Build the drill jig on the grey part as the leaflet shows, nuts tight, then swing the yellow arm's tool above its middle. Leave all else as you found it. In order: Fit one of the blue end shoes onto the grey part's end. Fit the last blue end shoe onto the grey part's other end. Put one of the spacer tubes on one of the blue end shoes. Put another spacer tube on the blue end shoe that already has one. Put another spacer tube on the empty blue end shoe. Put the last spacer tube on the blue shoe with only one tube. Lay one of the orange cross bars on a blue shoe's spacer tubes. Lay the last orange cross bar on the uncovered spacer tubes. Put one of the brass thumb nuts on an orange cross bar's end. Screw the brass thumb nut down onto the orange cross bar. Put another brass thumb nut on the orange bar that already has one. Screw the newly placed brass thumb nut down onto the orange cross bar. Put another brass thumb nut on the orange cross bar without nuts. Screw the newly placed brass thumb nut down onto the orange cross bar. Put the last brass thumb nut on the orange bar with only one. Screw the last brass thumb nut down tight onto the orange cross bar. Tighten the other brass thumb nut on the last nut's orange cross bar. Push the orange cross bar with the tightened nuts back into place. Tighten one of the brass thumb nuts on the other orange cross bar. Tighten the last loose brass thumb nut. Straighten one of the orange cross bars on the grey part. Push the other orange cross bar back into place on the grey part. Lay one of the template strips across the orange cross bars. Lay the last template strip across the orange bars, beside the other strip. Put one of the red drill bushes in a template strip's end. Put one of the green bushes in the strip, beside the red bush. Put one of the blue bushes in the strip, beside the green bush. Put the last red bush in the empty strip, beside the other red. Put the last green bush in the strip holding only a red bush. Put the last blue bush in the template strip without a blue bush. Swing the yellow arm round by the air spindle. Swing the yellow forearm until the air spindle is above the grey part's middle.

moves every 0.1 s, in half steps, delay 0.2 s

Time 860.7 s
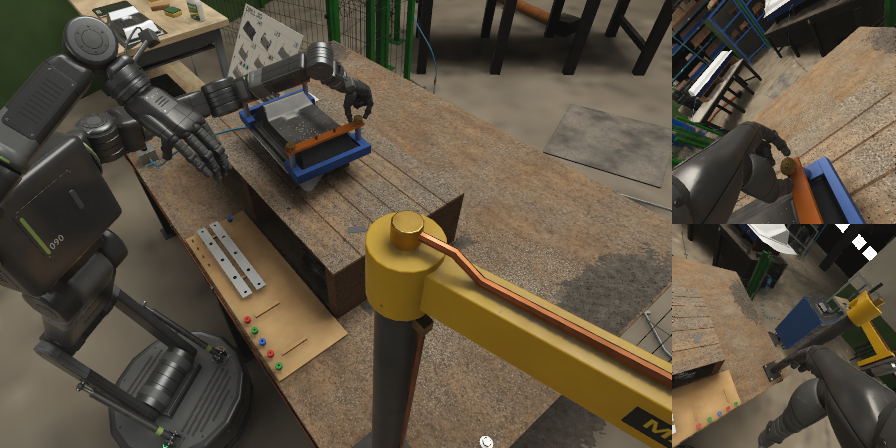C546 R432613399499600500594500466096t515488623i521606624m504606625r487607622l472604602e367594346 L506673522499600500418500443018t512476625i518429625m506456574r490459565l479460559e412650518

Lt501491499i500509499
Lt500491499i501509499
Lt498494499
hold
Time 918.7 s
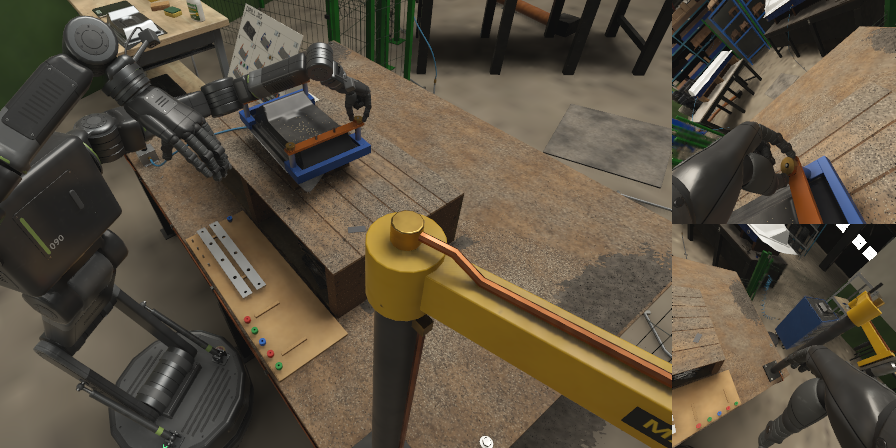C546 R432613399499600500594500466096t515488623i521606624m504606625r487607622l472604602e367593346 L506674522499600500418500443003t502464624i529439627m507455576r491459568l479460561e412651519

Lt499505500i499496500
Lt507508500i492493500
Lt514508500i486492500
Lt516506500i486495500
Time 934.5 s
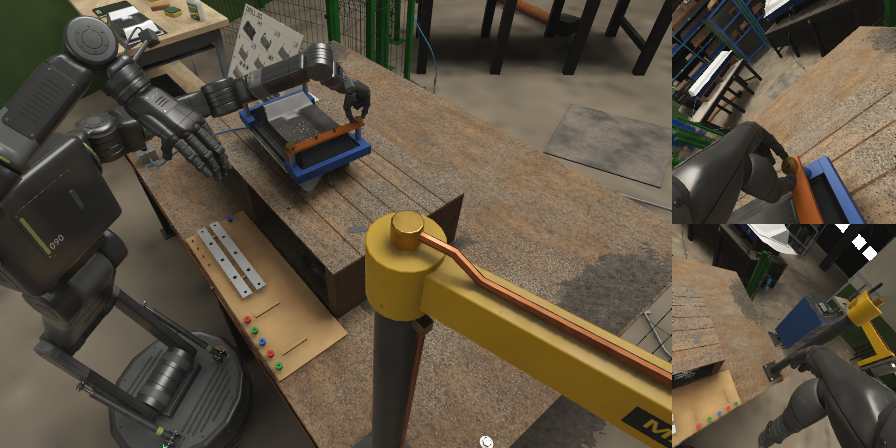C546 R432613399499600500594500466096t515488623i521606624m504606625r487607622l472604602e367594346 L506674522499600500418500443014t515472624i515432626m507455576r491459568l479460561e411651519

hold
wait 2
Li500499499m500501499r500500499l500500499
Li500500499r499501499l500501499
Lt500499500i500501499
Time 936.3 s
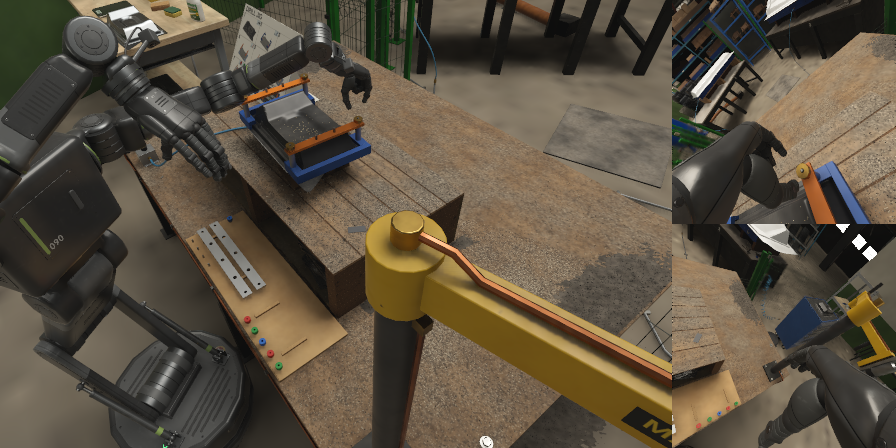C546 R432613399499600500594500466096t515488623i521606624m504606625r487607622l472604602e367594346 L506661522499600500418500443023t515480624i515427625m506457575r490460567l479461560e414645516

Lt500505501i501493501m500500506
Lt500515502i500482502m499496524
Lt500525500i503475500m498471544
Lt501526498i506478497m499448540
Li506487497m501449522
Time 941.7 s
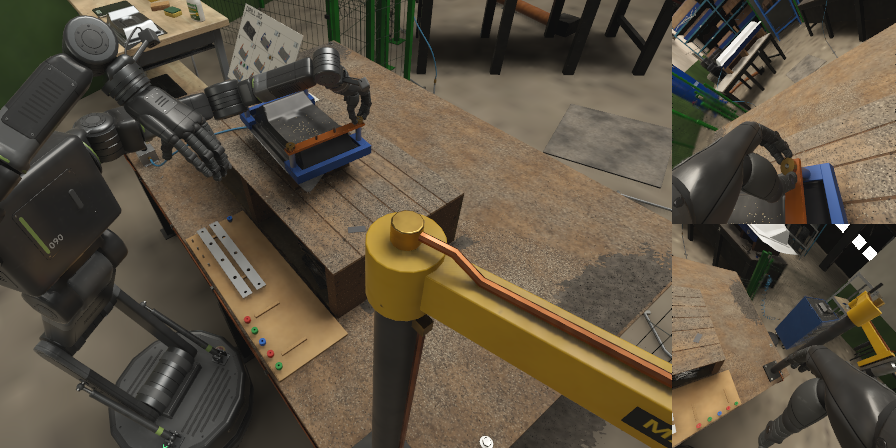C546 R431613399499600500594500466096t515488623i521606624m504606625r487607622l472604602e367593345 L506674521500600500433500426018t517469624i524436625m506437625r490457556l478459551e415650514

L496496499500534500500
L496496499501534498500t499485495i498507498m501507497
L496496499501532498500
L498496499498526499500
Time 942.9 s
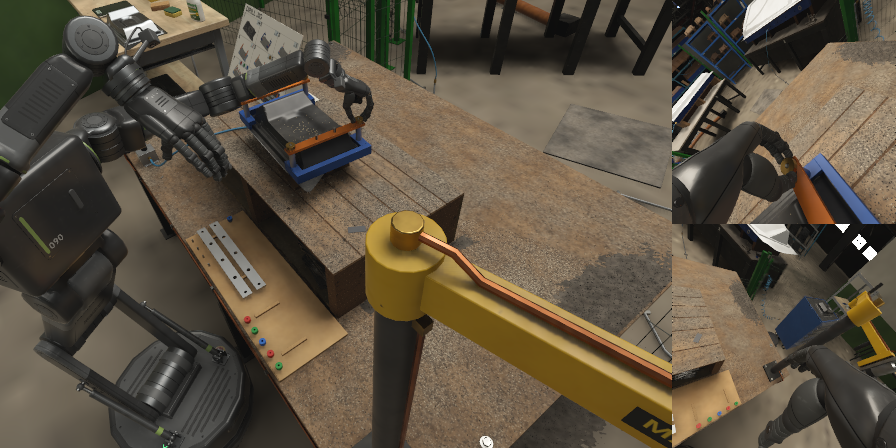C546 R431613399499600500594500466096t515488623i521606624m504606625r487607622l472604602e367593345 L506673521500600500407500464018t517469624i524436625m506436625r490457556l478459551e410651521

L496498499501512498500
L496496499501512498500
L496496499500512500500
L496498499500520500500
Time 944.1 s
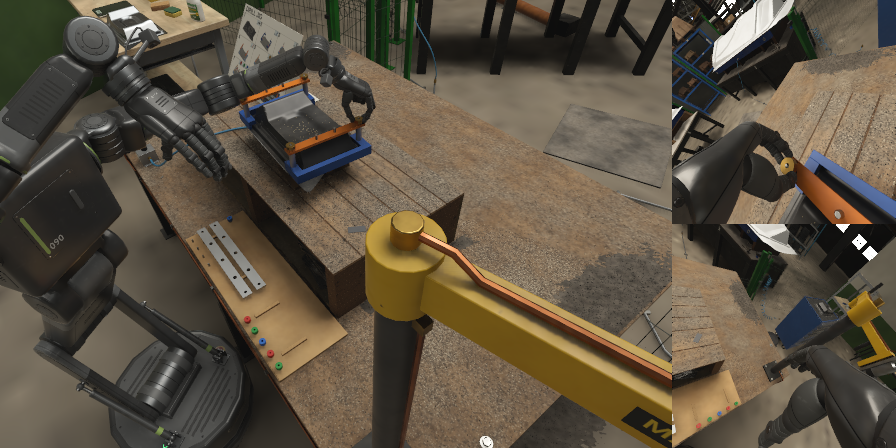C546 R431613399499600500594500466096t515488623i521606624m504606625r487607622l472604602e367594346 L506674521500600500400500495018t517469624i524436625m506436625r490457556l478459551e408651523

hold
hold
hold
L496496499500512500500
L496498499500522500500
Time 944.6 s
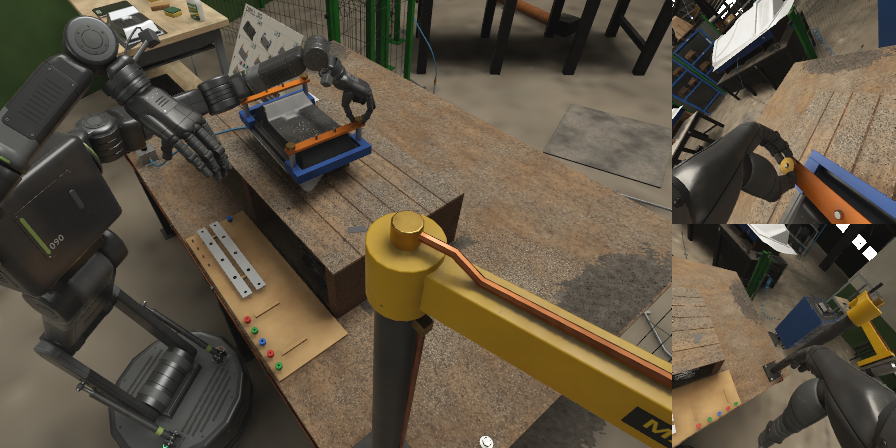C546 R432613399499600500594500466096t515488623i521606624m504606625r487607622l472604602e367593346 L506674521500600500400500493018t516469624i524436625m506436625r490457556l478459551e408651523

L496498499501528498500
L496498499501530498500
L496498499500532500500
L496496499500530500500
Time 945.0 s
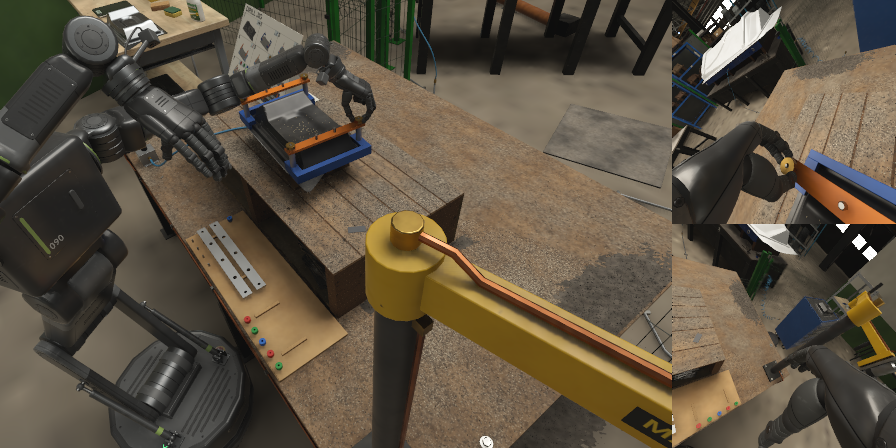C546 R431613399499600500594500466096t515488623i521606624m504606625r487607622l472604602e367593346 L506674521501600500401501510018t517469624i524436625m506436625r490457556l478459551e409651522

L497496497500530500500t496483494
L497498497500528500500
L495498496500520500500
hold
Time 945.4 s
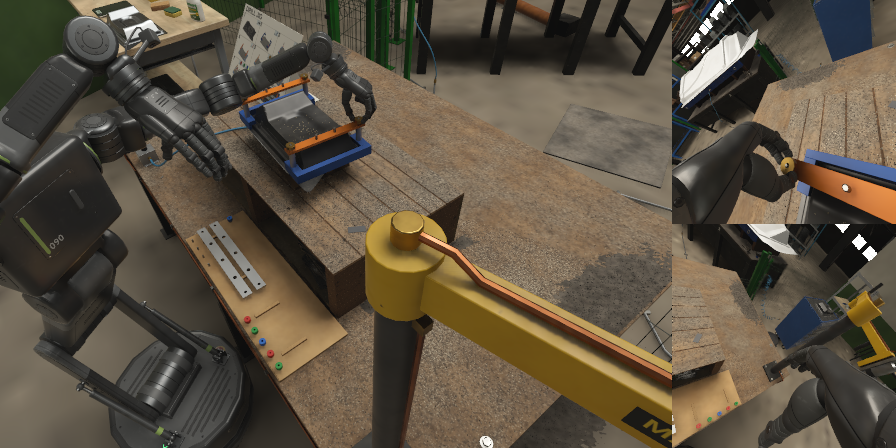C546 R432613399499600500594500466096t515488623i521606624m504606625r487607622l472604602e367593346 L506674521500600500405500530018t517469624i524436625m506437625r490457556l478459551e411649519

hold
L496496499500500500500
Lt495483494
hold
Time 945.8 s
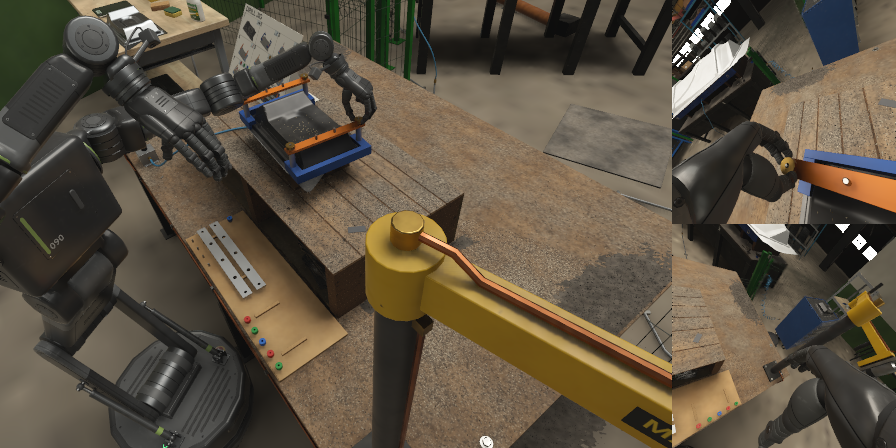C546 R432613399499600500594500466096t515488623i521606624m504606625r487607622l472604602e367594346 L506674521500600500406500534018t517469624i524436625m506437625r490457556l478459551e412648519

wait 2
L494498498500496500500t496488496i498506498m500506497
L494498498500492500500t499497499i500502499m500502499
L494498498500492500500t500501500i500499500m500499500
L494496498500492500500t500501500i500499500m500499500
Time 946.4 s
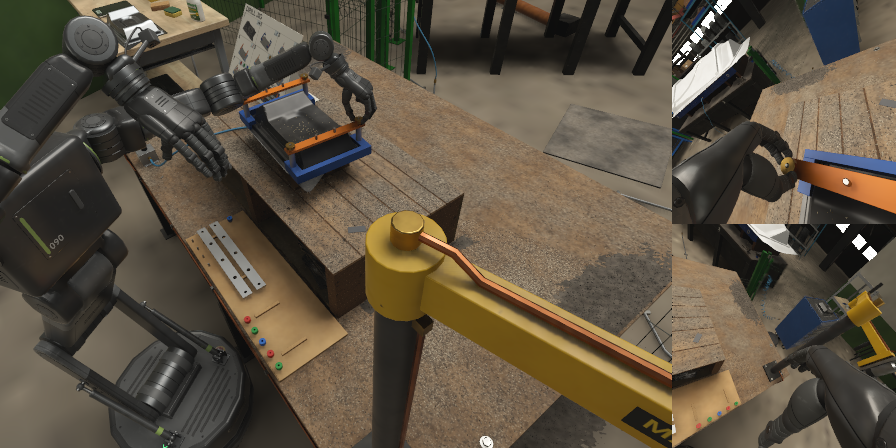C546 R432613399499600500594500466096t515488623i521606624m504606625r487607622l472604602e367593346 L506674521500600500405500531018t517469624i524435625m506436625r490457556l478459551e411649519

Lt500502500i500498500m500498500
Lt500502500i500498500m500498500
L494492498t500506500i500495500m500494500r500501502l500501501
L494488498500498500500t499506500i499495500m501494500r500501504
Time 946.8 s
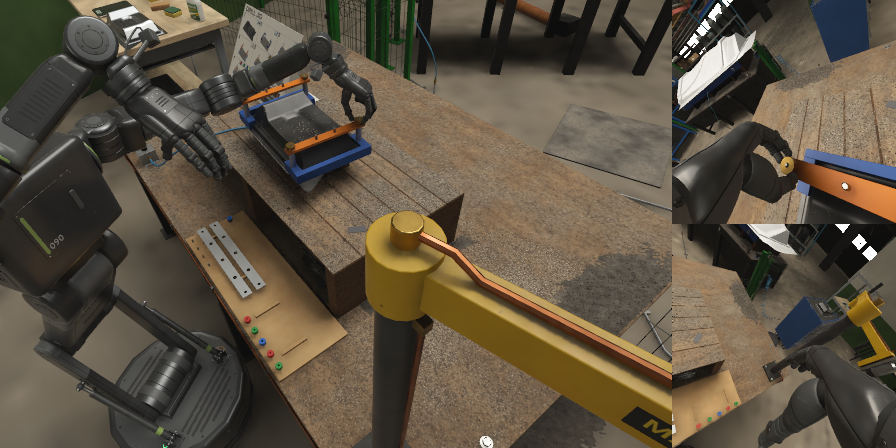C546 R432613399499600500594500466096t515488623i521606624m504606625r487607622l472604602e367593346 L506674521500600500404500527023t517471624i524433625m506434625r490457556l478459551e411650520

L497484497501486498500i499497500l501502505
L497486497501474498500t499502500r500501506l501501504
L496490499500468500500
L496496500500466500500t499501500r500501505l500500502
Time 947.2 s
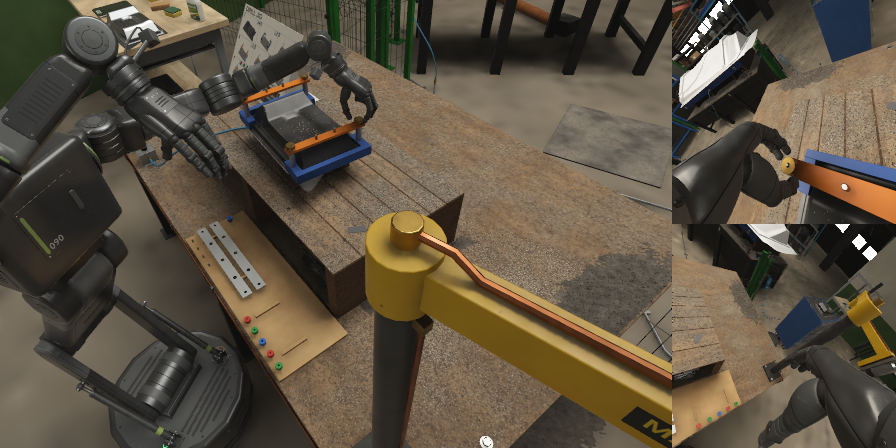C546 R432613399499600500594500466096t515488623i521606624m504606625r487607622l472604602e367593346 L506672521501600500402501521034t516477624i524428625m507428625r490458560l478461554e410650521

L496498499500466500500m500501500r500500502
L497498497500466500500r500500502l500500502
L497496497500468500500
L497496497500468500500l500500502
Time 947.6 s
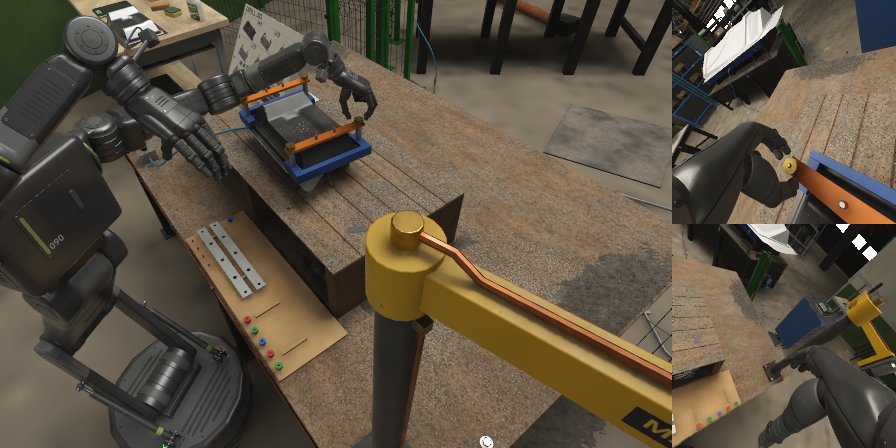C546 R431613399499600500594500466096t515488623i521606624m504606625r487607622l472604602e367593346 L506672521500600500400500498035t515478624i523428625m507428625r490459565l478461557e409651523

L496496499500468500500
L498496499500466500500
L498496499500466500500
L497496497500468500500
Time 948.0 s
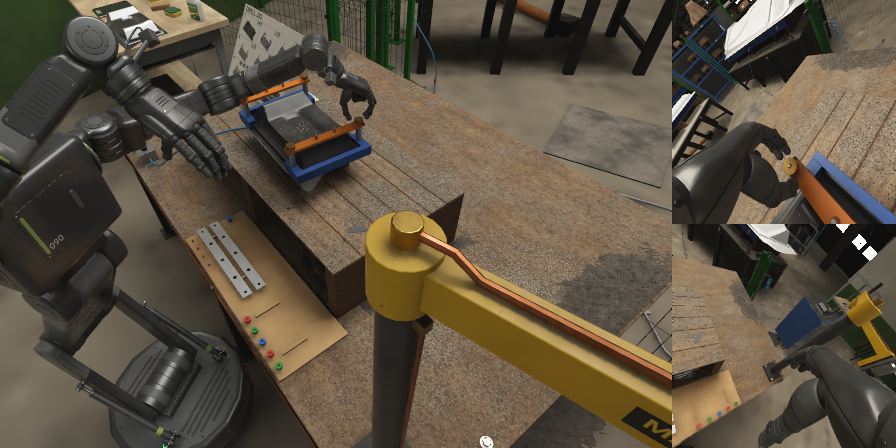C546 R432613399499600500594500466096t515488623i521606624m504606625r487607622l472604602e367594346 L506671521500600500403500475035t515478624i523428625m507428625r490459566l478461559e409651522

L497496497502468501500
L496496499502470501500
L496496499500480500500
L496498499
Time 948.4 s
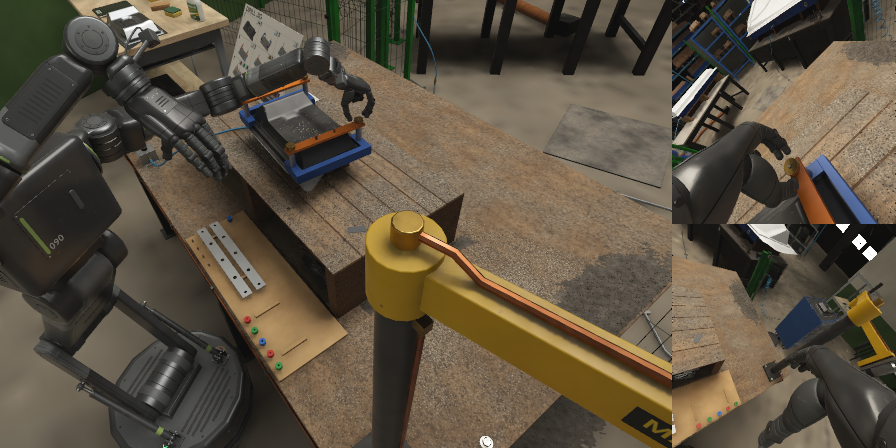C546 R432613399499600500594500466096t515488623i521606624m504606625r487607622l472604602e367593346 L506671521500600500412500453035t515478624i523428625m507428625r490459566l478461559e411651519

hold
hold
L499500497
L501504496502498501500
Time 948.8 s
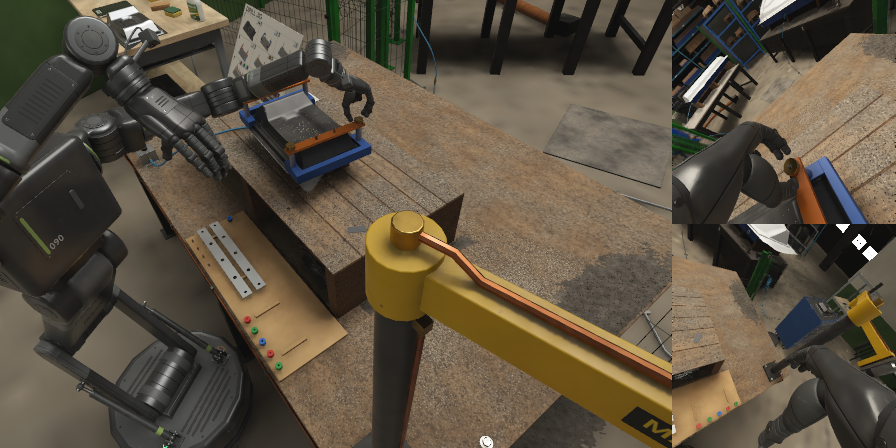C546 R432613399499600500594500466096t515488623i521606624m504606625r487607622l472604602e367593346 L506672521500600500415500448035t515478624i523428625m507428625r490459566l478461559e411651519

L501508496
L499508497
hold
hold
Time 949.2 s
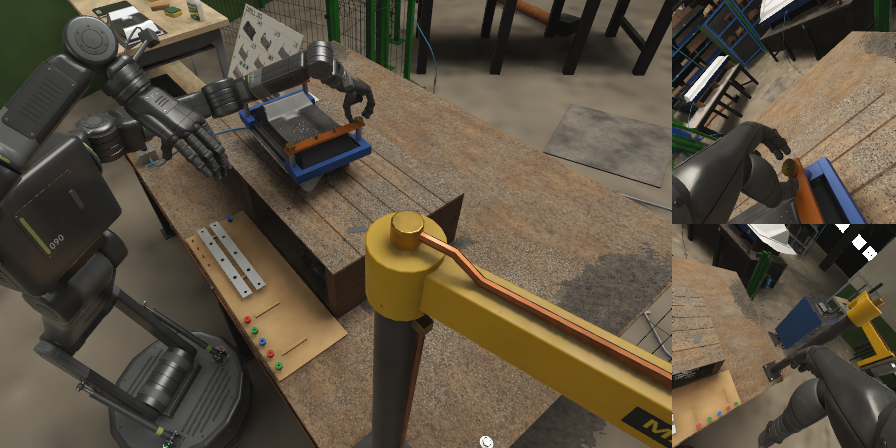C546 R432613399499600500594500466096t515488623i521606624m504606625r487607622l472604602e367593346 L507673521500600501415500447035t515478624i523428625m507428625r490459566l478461559e412651518

L496496499
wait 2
Lt500496500i500504500m500505500
Lt500490500i500510500m500510500
Lt500490500i500511500m500510500
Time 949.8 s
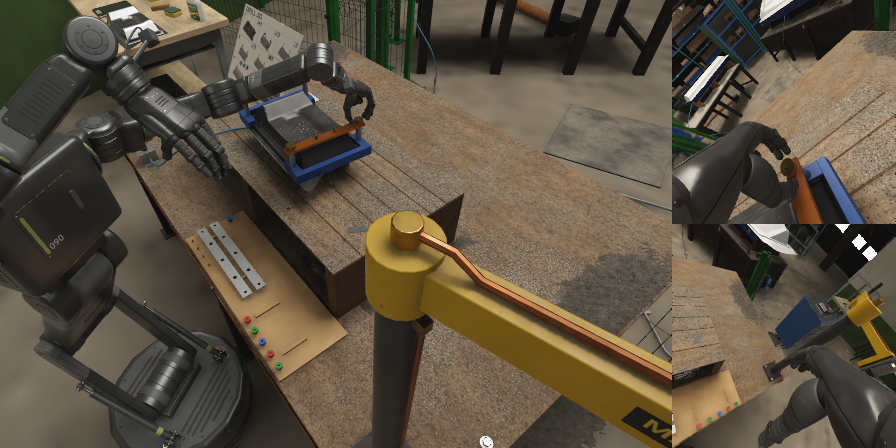C546 R431613399499600500594500466096t515488623i521606624m504606625r487607622l472604602e367593346 L507674521500600500415500447035t515478624i523428625m507429625r490459566l478461559e412652518

Lt500492498i500503499m499503499r500500499l501500499
Lt502479492i499507497m499509495r500500497l501500498
Lt504466484i498514494m499515492l501500497
Lt504465484i498515494m499517492r500500497
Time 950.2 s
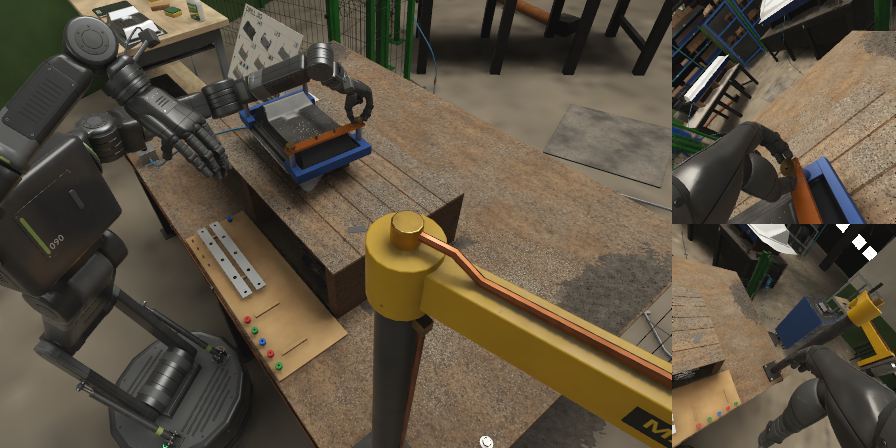C546 R432613399499600500594500466096t515488623i521606624m504606625r487607622l472604602e367593346 L507674521500600500415500447020t515471624i524436625m506436625r490459566l479461559e412652518

Lt504466484i497517494m499518492r500500497l500500498
Lt504466484l500500498
Li497517494r499500497l500499498
Ll500499498
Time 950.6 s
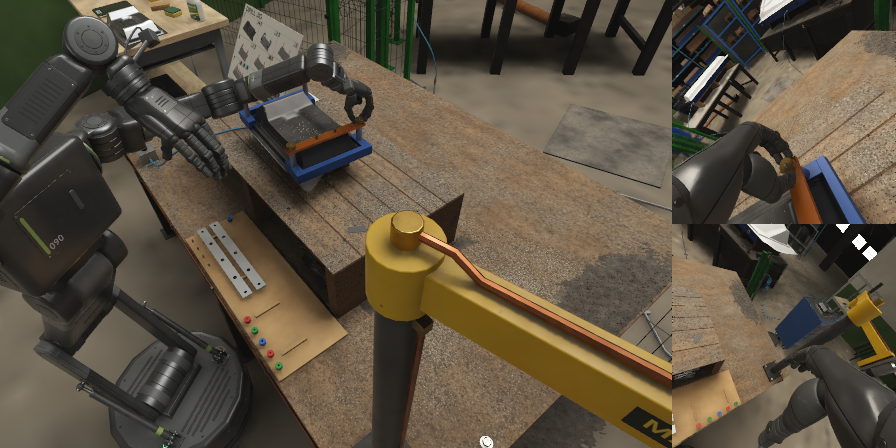C546 R432613399499600500594500466096t515488623i521606624m504606625r487607622l472604602e367593346 L507674521500600500415500447016t515468623i524437624m504437624r491460562l479461556e412652518

Lt504467485i497516494m501516493r500499497l500499498
Lt503468486m501515493r500499497l500499498
L496496499501506498500t503470487i497515495l500499498
L496496499501514498500t503471488i498514495m501514494r500499498
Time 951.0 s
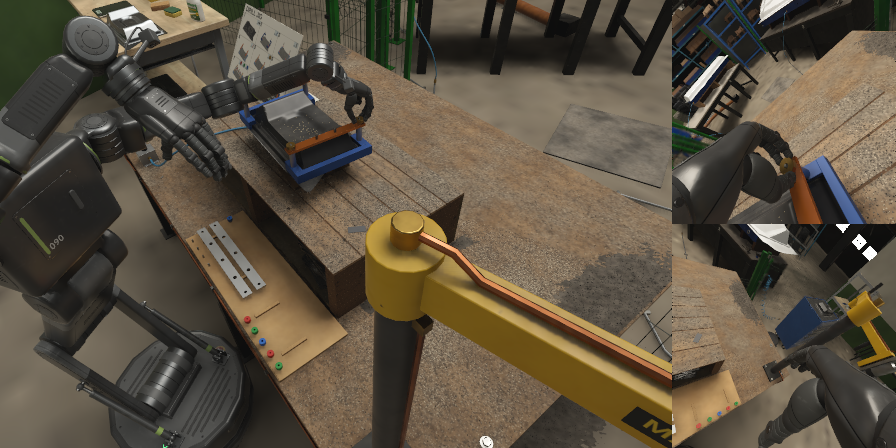C546 R432613399499600500594500466096t515488623i521606624m504606625r487607622l472604602e367593346 L507674521500600500415500447016t515468623i524437624m505437624r490459558l478459553e412652518

L496496499500520500500t503472488
L496496499500522500500t501473489m500513494r500499499
L497496497500524500500i497514495r499499499
L497496497500524500500t499474489e492494510
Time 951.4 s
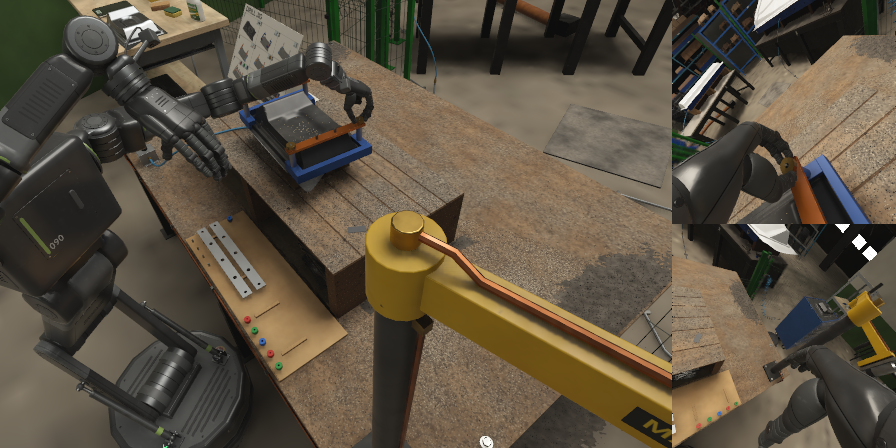C546 R431613399499600500594500466096t515488623i521606624m504606625r487607622l472604602e367593346 L507674521500600501410500456017t518469623i525437625m506437625r490458556l478458551e410652520

L496496499500524500500t498474490m500512495
L496496499500524500500
L496496499500520500500t496472488i497515494m500512494
L496496499500514500500
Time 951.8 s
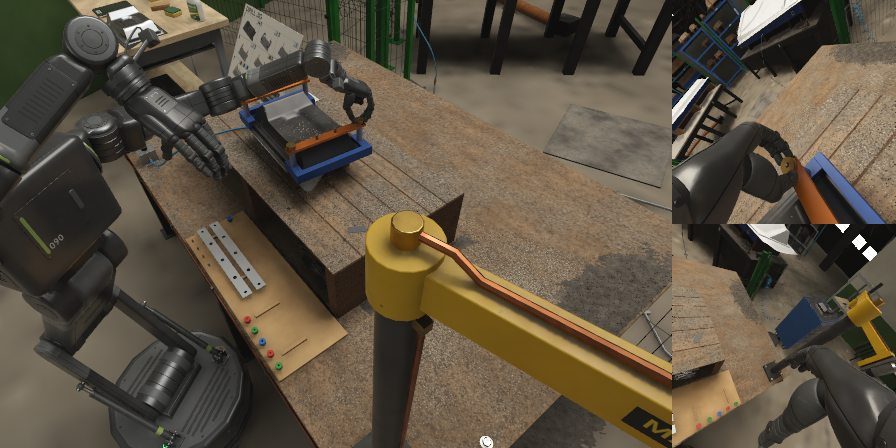C546 R432613399499600500594500466096t515488623i521606624m504606625r487607622l472604602e367593345 L507674521500600501404500471016t520468623i524436625m505438624r489457556l478458551e409651522

L496496499500510500500t495473489
L496496499500510500500t494472488i498516494m501512494
L496496499500508500500t494471487i498517494m501513494
L496496499500508500500
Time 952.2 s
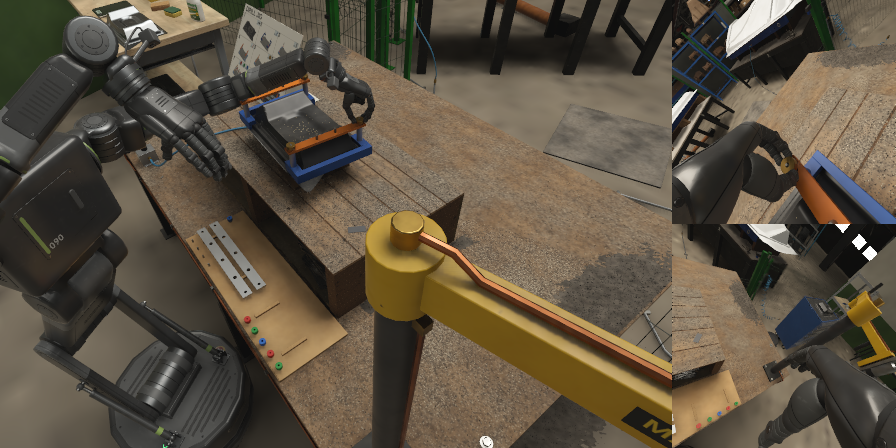C546 R432613399499600500594500466096t515488623i521606624m504606625r487607622l472604602e367593345 L507674521500600501402500480016t520468623i523436625m505438624r489457556l478458551e409651522

L496496499500508500500
L497496497500510500500
L497496497500510500500t492471487m500512494
L496496499501510498500
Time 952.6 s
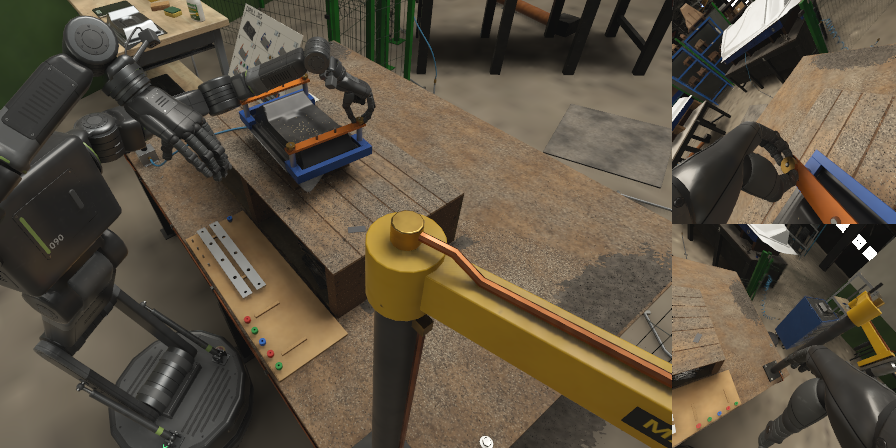C546 R432613399499600500594500466096t515488623i521606624m504606625r487607622l472604602e367593345 L507674521500600501401500485016t520468623i524436625m506438624r489457556l478458551e409651522

L496496499501508498500
L496496499500508500500t492472487
L496496499500510500500
L496496499500510500500
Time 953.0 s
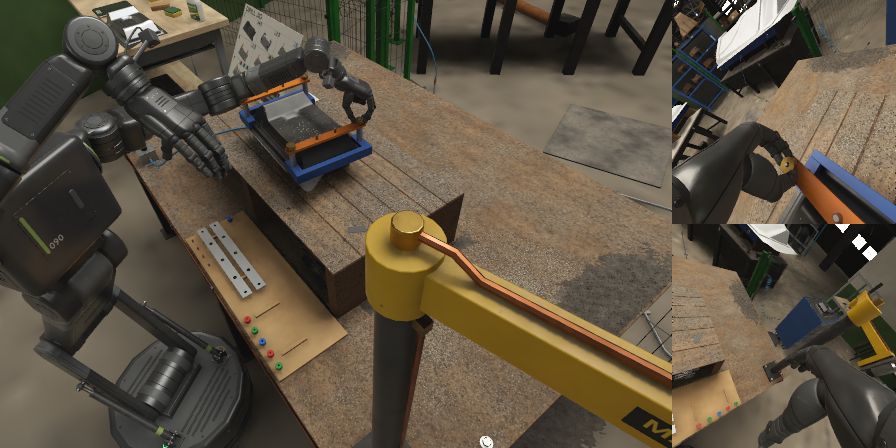C546 R431613399499600500594500466096t515488623i521606624m504606625r487607622l472604602e367593345 L507674521500600501400500490016t519468623i524436625m505438624r489457556l478458551e409651522

L496496499500510500500
L496496499500508500500
L496496499500508500500
L496496499500498500500t492472487
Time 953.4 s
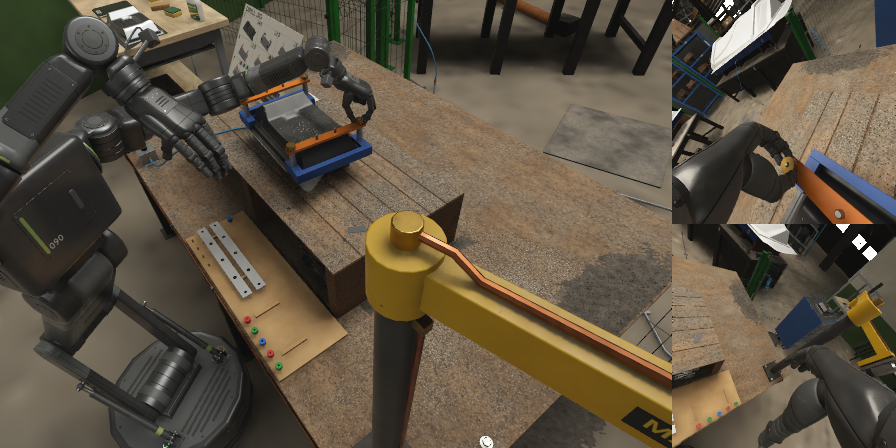C546 R432613399499600500594500466096t515488623i521606624m504606625r487607622l472604602e367593345 L507674521500600501400500496016t518468623i524436625m505438624r489457556l478458551e409651522

hold
hold
hold
Lt492472487
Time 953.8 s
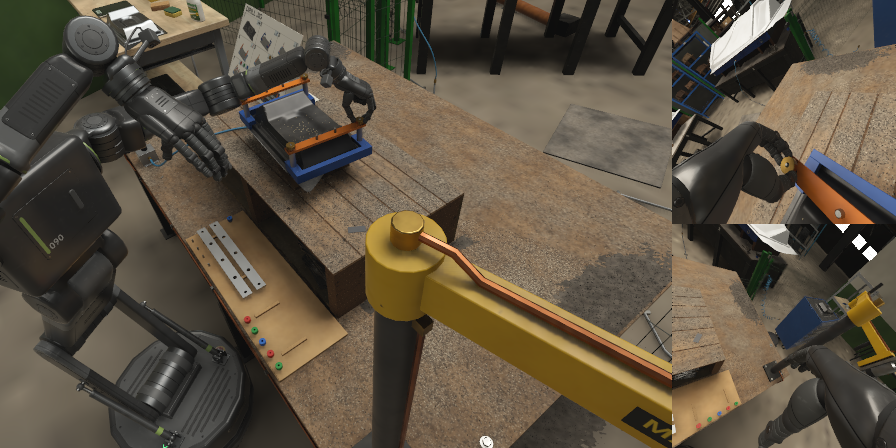C546 R432613399499600500594500466096t515488623i521606624m504606625r487607622l472604602e367593345 L507674521500600501400500495017t517468623i524436625m505438624r489457556l478458551e409651522

L496496499500500500500t496481493i498511497m500509496
L496496499500490500500t499495499i500503500m500502500
L496496499498480499500t500501500i500499500m500499500
L496496499498474499500t500501500i500499500m500499500
L496496499500476500500t500501499i500498499m500498499
Lt500502500i500498500m500498500
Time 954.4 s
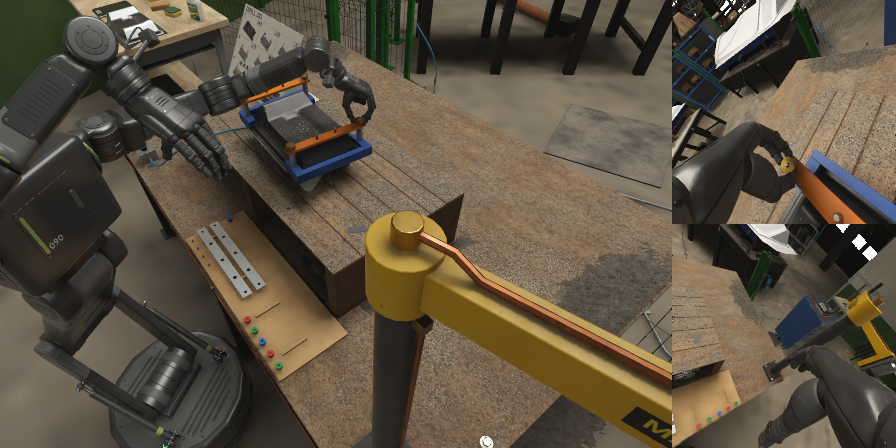C546 R432613399499600500594500466096t515488623i521606624m504606625r487607622l472604602e367593346 L507674521500600500401500485020t517470624i524434625m505436625r489457556l478458551e409651522

L496494499501498498500t499507500i499494500m500493500r500501502l500501502
L496490499501512498500i499494501m501494501r501503503l500500503
L496482499500518500500i500496500m501495500r500502506l500501503
L496466499500514500500t499502501i500501500m501498500r500501504l501503504
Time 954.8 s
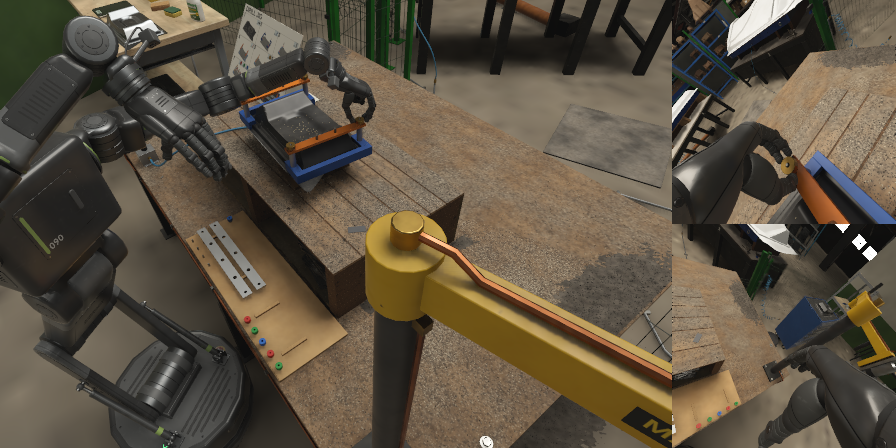C546 R432613399499600500594500466096t515488623i521606624m504606625r487607622l472604602e367593346 L507673521501600500402501478030t516475624i524429625m505431625r490458557l478459552e409652522

L493456495500504500500i500501500l501502504
L483452487500494500500r500500502l501501503
L472460479500484500500r500500502
L456478469500474500500r500500502l500500502
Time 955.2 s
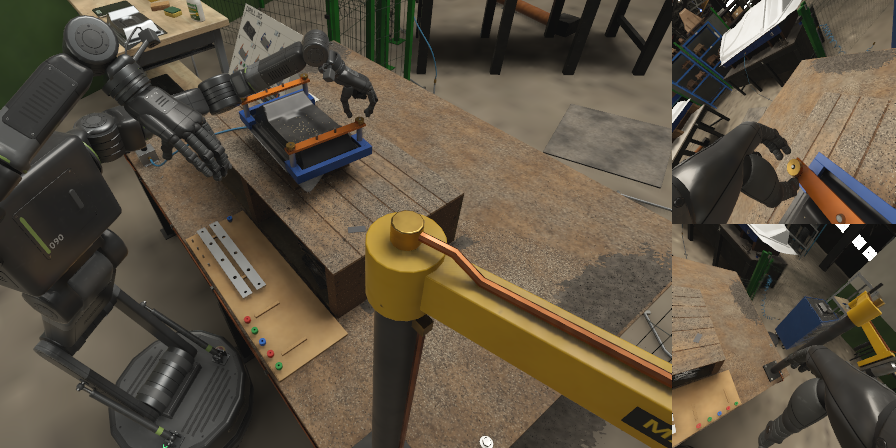C546 R432613399499600500594500466096t515488623i521606624m504606625r487607622l472604602e367593345 L506667521500600500401500485035t515478624i524428625m506428625r490460562l478461557e410649521

L442496461500466500500r500500502
L426500458500464500500r500500502
L415498458500464500500
L407492452499464502500
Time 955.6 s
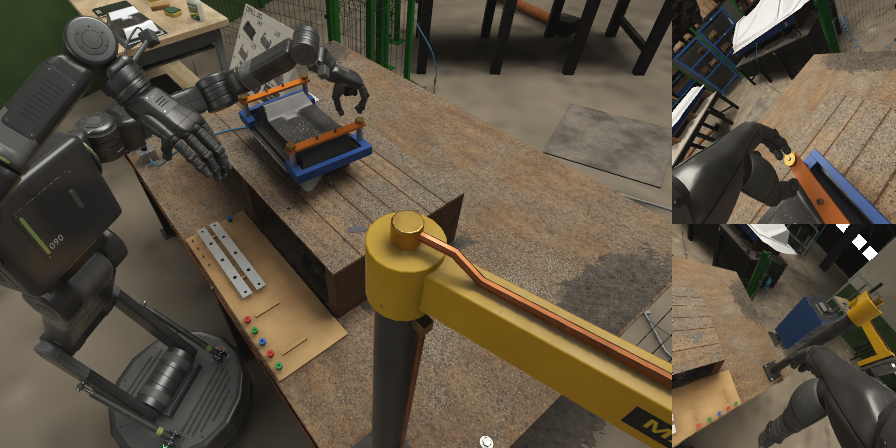C546 R431613399499600500594500466096t515488623i521606624m504606625r487607622l472604602e367593346 L497664514501600500406501467035t515478625i524428625m506428625r490460565l478461559e405651527

L404488447499466502500e480492520
L402488442499466502500e484492515
L405492445499468502500e490498509
L419498455499474504500e497498503
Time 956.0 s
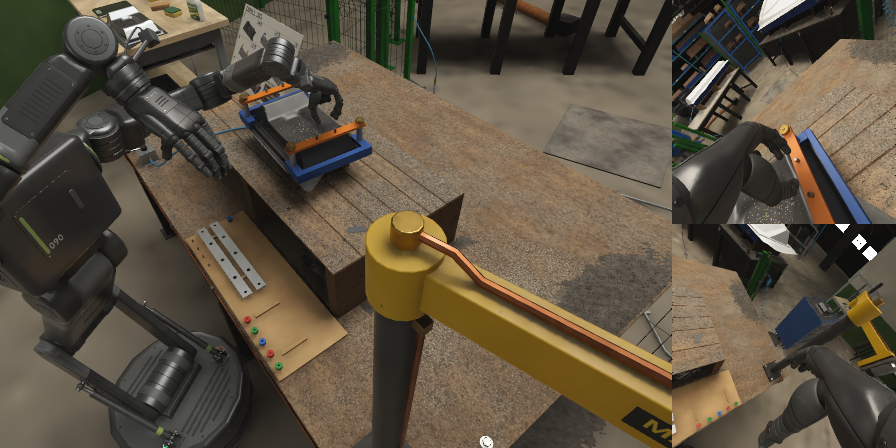C546 R431613399499600500594500466096t515488623i521606624m504606625r487607622l472604602e367593346 L479663505501600501417502445035t515478625i524428625m506428625r490460566l478461559e400650532

L435504463499480504500e493482508
Re501500503 L444508468499482502500e484460513
L452520474499484502500e486468514
L464532482499488502500e489490511
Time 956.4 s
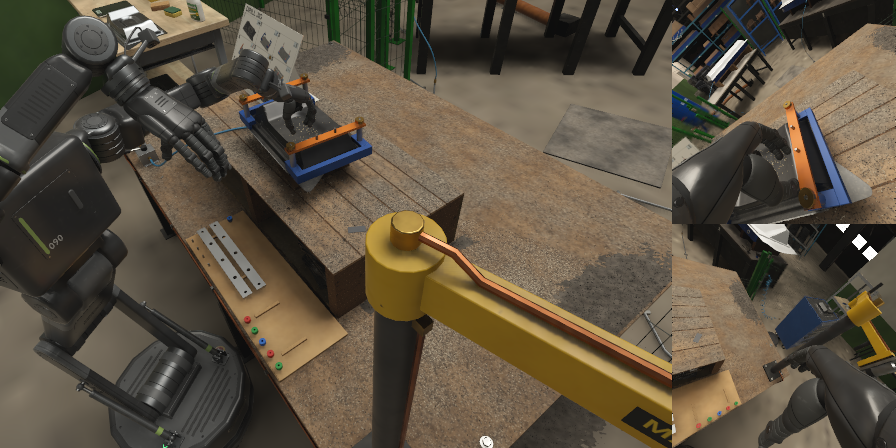C546 R431613399499600500594500466096t515488623i521606624m504606625r487607622l472604602e367593346 L464663496501600500427501431035t515478625i524428625m506428625r490460566l478461559e398647533

L479528488e493504506
Le496504505
hold
hold
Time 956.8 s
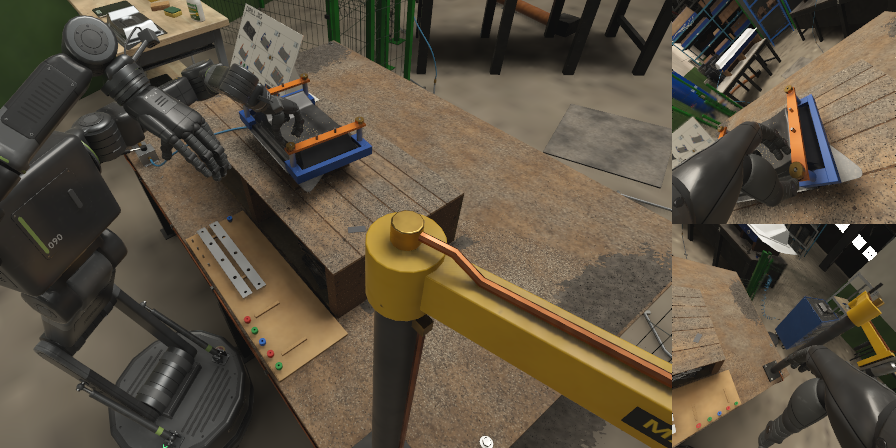C546 R431613399499600500594500466096t515488623i521606624m504606625r487607622l472604602e367593346 L458669493501600500432501426035t515478625i524428625m506428625r490460566l478461559e397646534

hold
L501508498500492500500
Re500500504 L503518497499486502500e506494496
L501522496
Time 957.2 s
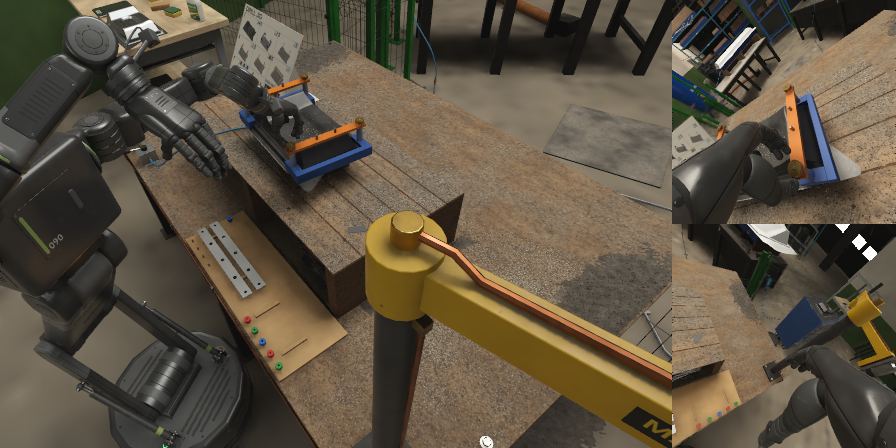C546 R431613399499600500594500466096t515488623i521606624m504606625r487607622l472604602e367593346 L458669493500600500433500426035t515478625i524428625m506428625r490460566l478461559e397646534

L499516497500496500500
L496510499
hold
hold
